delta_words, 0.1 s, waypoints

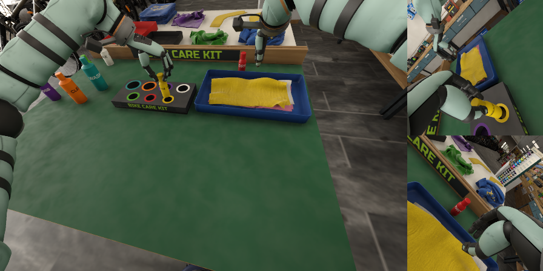R 144 251 468, 0 100 0, 22 0 98, 18, tips 13 24 104, 18 55 105, 3 55 105. L -143 245 406, 0 100 0, -99 -1 -13, 11, tips 13 -26 104, 18 -48 105, 3 -51 105. Base. Camera 357, -7 79 61, 100 8 0

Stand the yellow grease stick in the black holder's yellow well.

R right 1 up 1 tipaway 0 close 1t500500500i500500500m500500500 L down 3 tipaway 0 close 11t502486496i499511496m501504498 B500500500
